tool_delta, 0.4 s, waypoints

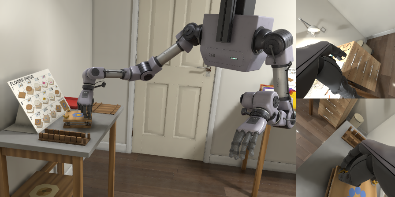R -295 528 1439, 2 98 20, -8 20 -98, 14, tips 15 32 125, 22 61 126, 5 62 125, -11 40 66, -27 37 59. L 357 426 859, -5 96 -29, 76 22 61, 96, tips 15 12 123, 26 -105 124, 5 -106 125, -16 -106 122, -40 -102 103. Base. Camera 606, 2 28 96, 100 -6 0

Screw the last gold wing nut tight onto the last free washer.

R497502501500516582499t500500499i500500500m500499500r500500500l500500501 L500500500 B500500500
